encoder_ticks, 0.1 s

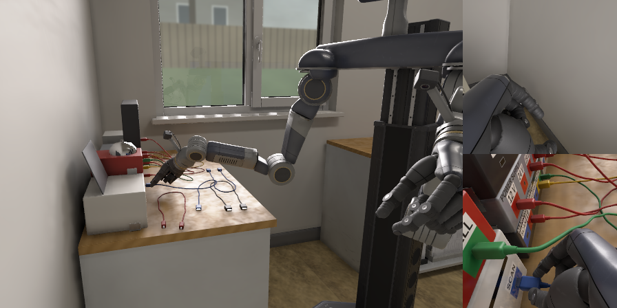R joints 55 24 -24 80 -26 -64 114, 475 -611 802, 67 -30 -68, -50 -86 -12, 4, tips 12 34 124, 16 60 126, 7 45 62, -10 42 56, -22 42 51. L joints -1 27 20 121 4 -91 47, 526 266 996, 56 -47 -68, -65 -76 -1, 18, tips 15 -24 124, 15 -71 125, 6 -43 74, -10 -40 66, -21 -39 60. Torso joints 522. Base. Camera 934 437 1175, -60 -76 -23, -79 62 0
2668,2323,1779,2961,1747,1321,3341,4,12,34,124,16,60,126,7,45,62,-10,42,56,-22,42,51,2037,2355,2275,3428,2099,1012,2581,18,15,-24,124,15,-71,125,6,-43,74,-10,-40,66,-21,-39,60,522,0,0,2048

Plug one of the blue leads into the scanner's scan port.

2650,2317,1787,2945,1719,1361,3431,0,19,71,105,24,21,104,7,45,62,-10,42,56,-21,42,51,2037,2356,2274,3426,2097,1013,2581,19,15,-24,124,15,-71,125,6,-44,74,-10,-40,65,-21,-39,60,522,0,0,2048
